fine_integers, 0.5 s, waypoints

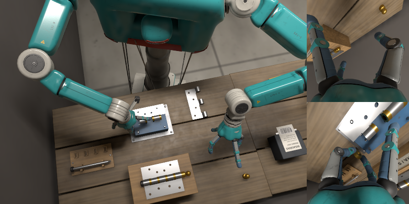R 404 -55 965, -5 11 -99, 93 36 0, 19, tips 0 -15 123, 83 0 119, 0 17 123, -76 0 122. L 459 328 1055, 59 7 -81, -37 91 -19, 99, tips 0 56 123, 94 0 110, 0 -56 123, -94 0 110. Base. Camera 619 85 1943, -32 -6 -95, -17 99 0
40365,-5489,96463,-17129,-25099,-986,1854,0,-1501,12294,8338,0,11859,0,1693,12269,-7589,0,12169,45926,32767,105516,-5519,24491,-839,9856,0,5574,12295,9427,0,11030,0,-5622,12327,-9426,0,11031,0,0,0

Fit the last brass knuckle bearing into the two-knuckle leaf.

38344,-2913,96732,-17215,-25213,-923,426,0,-707,11865,8487,0,11773,0,405,11684,-7553,0,12185,45951,32761,105513,-5520,24491,-842,9807,0,5709,12303,9698,0,10760,0,-5654,12307,-9697,0,10760,-56,6,-6
